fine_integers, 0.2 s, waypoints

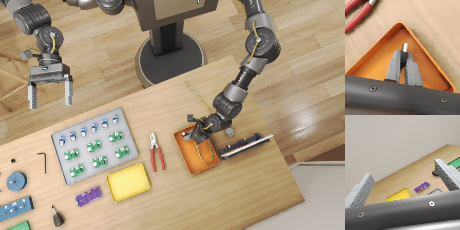R 427 -532 370, 97 -23 -7, -24 -96 -15, 110. L 627 -125 28, 0 -56 -83, -64 64 -44, 9. Camera 723 -227 1099, -19 6 -98, 31 95 0
42688,-53164,37031,22158,-4271,21024,11000,62717,-12463,2849,9562,-26635,8202,917

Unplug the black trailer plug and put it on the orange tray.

42691,-53157,37036,22156,-4268,21024,11000,62752,-12476,2825,9570,-26630,8203,2016
